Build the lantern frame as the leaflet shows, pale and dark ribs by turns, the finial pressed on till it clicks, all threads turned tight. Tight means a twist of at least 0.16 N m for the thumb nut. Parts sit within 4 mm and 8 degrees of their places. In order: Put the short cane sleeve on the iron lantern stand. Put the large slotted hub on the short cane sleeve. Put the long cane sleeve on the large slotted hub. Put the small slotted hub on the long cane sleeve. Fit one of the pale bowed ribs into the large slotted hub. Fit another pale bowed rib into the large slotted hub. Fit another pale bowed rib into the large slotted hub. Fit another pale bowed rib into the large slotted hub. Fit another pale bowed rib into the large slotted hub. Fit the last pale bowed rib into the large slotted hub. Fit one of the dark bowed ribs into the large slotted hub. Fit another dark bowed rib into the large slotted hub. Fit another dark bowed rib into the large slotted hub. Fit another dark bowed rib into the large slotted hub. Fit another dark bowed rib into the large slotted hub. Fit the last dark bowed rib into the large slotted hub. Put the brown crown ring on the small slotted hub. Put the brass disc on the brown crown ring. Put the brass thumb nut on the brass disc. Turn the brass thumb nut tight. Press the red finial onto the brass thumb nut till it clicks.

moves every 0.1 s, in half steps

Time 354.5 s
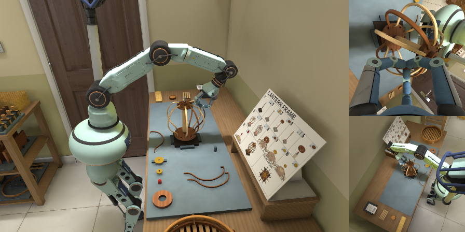C532 R531653522438579501429444543004t500490631i507502631m487507632e487578517

hold
R500502500i495500498m508495494
R500502500t500501499i498500499m503498498
Rt500499500i501501500m499500500
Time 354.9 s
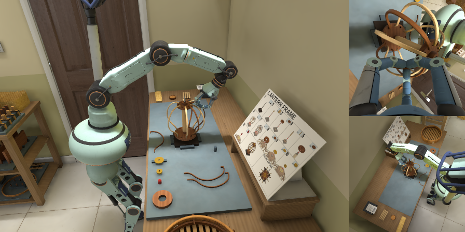C532 R531654522438579501429444543005t500490631i507502631m487507633e487578517

Rt500497500i503502500m498501500
Rt500495500i504503500m496502500
Rt500491501i510507501m494504499
Rt500493501i509507501
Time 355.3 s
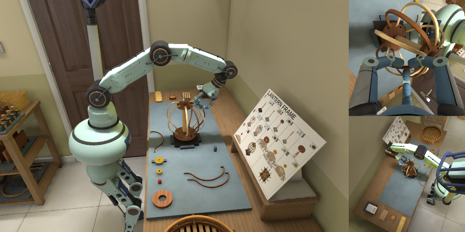C532 R531654522438579501429444543018t500483632i513506631m482510632e487578517

Ri506505501m499501500
Ri502502501m502500500
hold
hold
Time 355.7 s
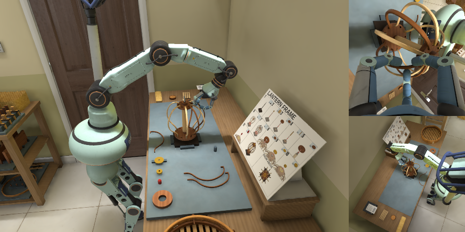C532 R531654522438579501429444543023t500480632i517509632m483510632e487578517

R512488501
R526478499500502500500t500499500i501501500m499500500
R533474490496510498500
R532474477490520497500
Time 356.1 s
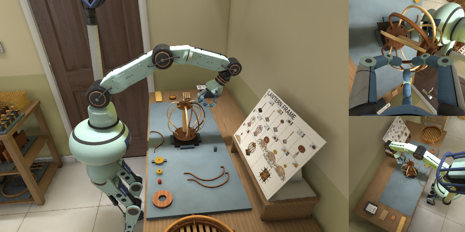C532 R537649521439579503431446548025t500480632i518510632m482510632e489582517

R519484454481534494500
R507498435475546491500
R503510429473552491500
R501520432473554491500
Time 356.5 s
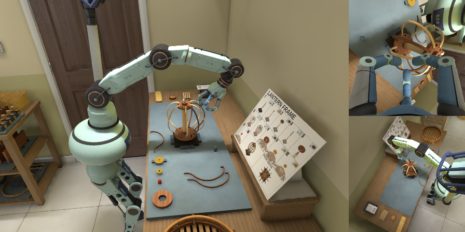C532 R539650508446584508451461578025t500480632i518510632m482510632e488580510

R503530435473556493500
R503536435473556493500
R503542435473556495500
R501542436475554495500
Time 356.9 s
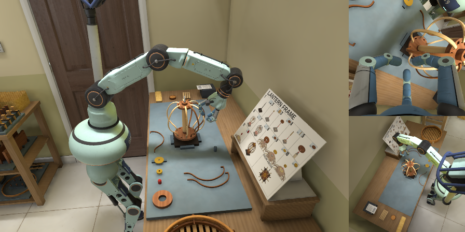C532 R540658494454588512488480597025t500480632i518510632m482510632e486579502

R503542435475556493500
R503542437475556493500
R503542437477556494500
R503542437477556494500
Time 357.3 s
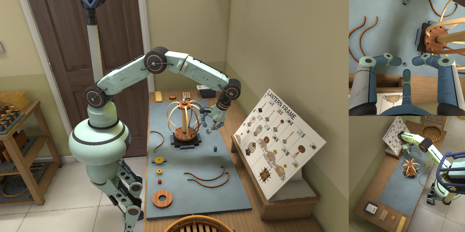C532 R541667480464592514529497596025t500480632i518510632m482510632e485579494

R503542435477558494500
R501542436479558492500
R501542436479556492500
R501542436479556492500
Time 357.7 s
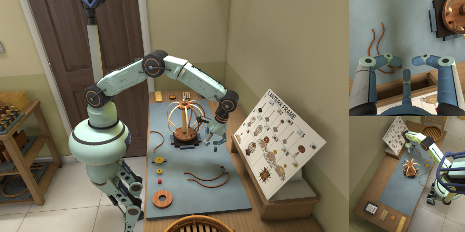C532 R542676467473595513563508577025t500480632i518510632m482510632e484581487

R503542437481558492500
R503542435483558492500
R503544435483558492500
R503542435483558492500
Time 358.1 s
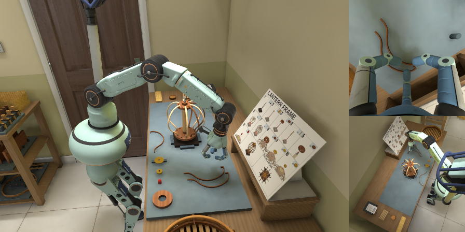C532 R543686451484598509592511537025t500480632i518510632m482510632e483584481

R503544435485560490500
R503544435487558489500
R503542435487558489500
R502540439487554487500
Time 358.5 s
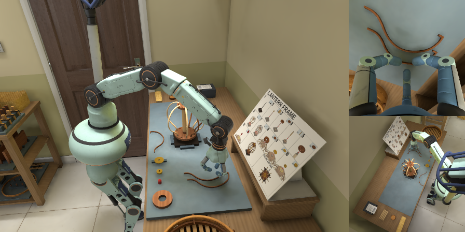C532 R544696437495600504600506493025t500480632i518510632m482510632e483589474

R501532454491544489500
R501524468493530493500
R502512482496516496500
R501504492498508498500
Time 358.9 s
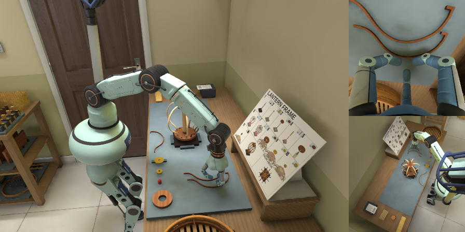C532 R544700431499600501596501474025t500480632i518510632m482510632e482591471

hold
hold
hold
R500518500
R502536500500500498500
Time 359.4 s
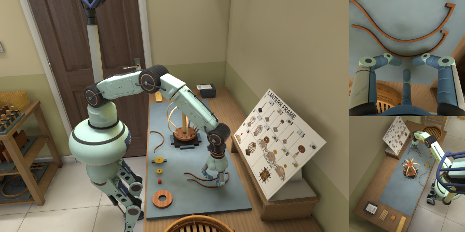C532 R544701431500600500596500472025t500480632i518510632m482510632e482592470

R502542500
R502536498
R500530500
R500524500
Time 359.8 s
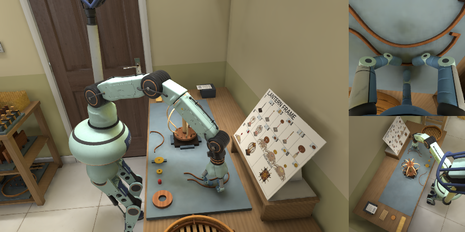C532 R545710431501600500596500472025t500480632i518510632m482510632e484597469

R500514500
hold
Rt500505501i496498501m504498501
hold
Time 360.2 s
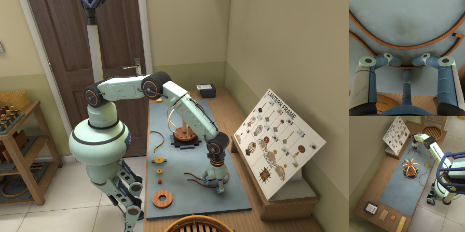C532 R545711431501600500596499472024t500480632i517510632m482510632e484598469

hold
R500504500t500504500i496498500m504498500
Rt500504500i495497500m504498500
Rm504498500
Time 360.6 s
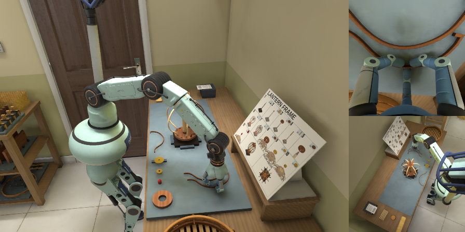C532 R545711431501600500596499472012t500486632i512507632m487507632e484598469

Rt500504500i496498500m504498500
Rt500504500i496498500m500501500
Rt500504500i495498500m499500500
Rt500504500i495498500
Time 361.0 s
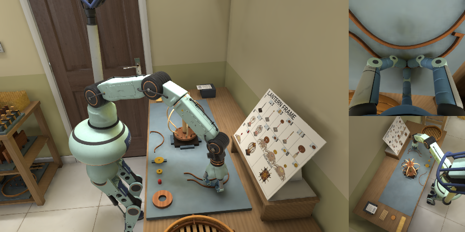C532 R545711431501600500596499472006t500490632i509505633m488507632e484598469

Rt500504500i496498500
Rt500501500i499500500m501500500
Rt500502498i496498497m505498497
Rt500504496i493496494m508496494
Rt500506496i491495493m510495494
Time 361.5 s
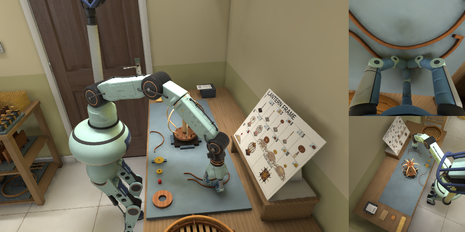C532 R545711431501600500596499472004t500492632i507504632m488507632e484598469

hold
hold
R500490500
R500476500
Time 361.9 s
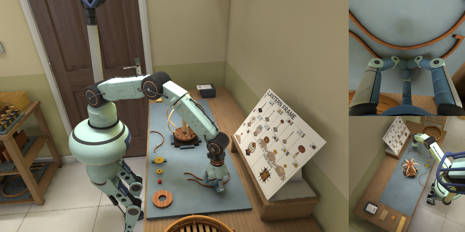C532 R545711431501600500596499472002t500493632i506503632m488507632e484598469

R498456498500502500500t500505496
R490446499500508500500
R460454500502526502500
R430470501504546502500
